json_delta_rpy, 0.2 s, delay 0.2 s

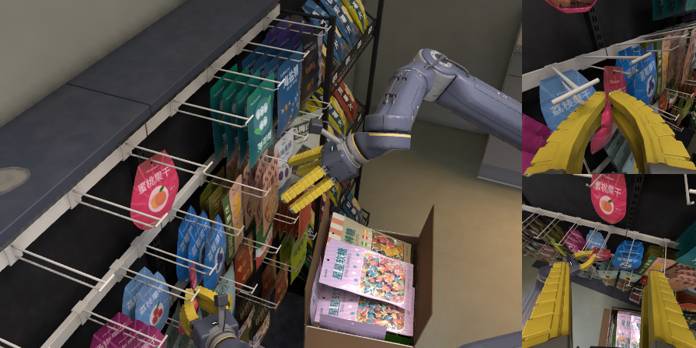R 729 67 1364, 79 6 -62, 0 -100 -9, 110. L 937 164 1090, 61 -79 -9, -79 -60 -12, 0. Camera 637 995 2135, 13 -77 -62, -99 -16 -1

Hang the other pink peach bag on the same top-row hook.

{"right": {"position": {"x": 0.0, "y": -0.1, "z": 0.0}}, "left": {"position": {"x": -19.6, "y": 6.0, "z": 4.4}, "rotation": {"roll": 1.7, "pitch": -2.6, "yaw": -2.9}}}
